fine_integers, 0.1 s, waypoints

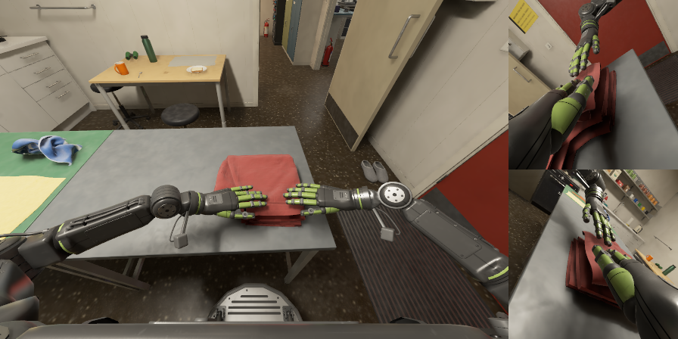R 364 -185 822, 9 36 -93, 22 90 37, 29, tips 56 104 74, 27 143 97, 4 153 101, -18 145 98, -40 123 85. L 355 51 821, 11 -34 -93, -26 90 -36, 30, tips 56 -104 74, 27 -144 97, 4 -153 102, -17 -142 101, -40 -125 83. Base. Head 0 48. Camera 100 0 1329, 67 0 -74, 0 -100 0
36427,-18534,82155,3708,30184,5726,2936,5599,10390,7430,2678,14318,9717,445,15334,10144,-1772,14483,9779,-4000,12294,8491,35500,5113,82065,-4329,30028,-5552,2992,5561,-10358,7408,2710,-14373,9674,418,-15327,10154,-1732,-14189,10139,-4002,-12482,8306,0,0,0,-2,8362

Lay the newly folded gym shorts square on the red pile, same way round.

35797,-18475,81662,3698,30189,5727,2850,5514,10394,7430,2685,14320,9713,445,15377,10100,-1779,14480,9784,-3999,12304,8479,35149,5062,81588,-4204,30051,-5687,3013,5628,-10316,7436,2720,-14308,9728,418,-15330,10148,-1803,-14501,9727,-4004,-12443,8373,10,-31,-1,53,8362
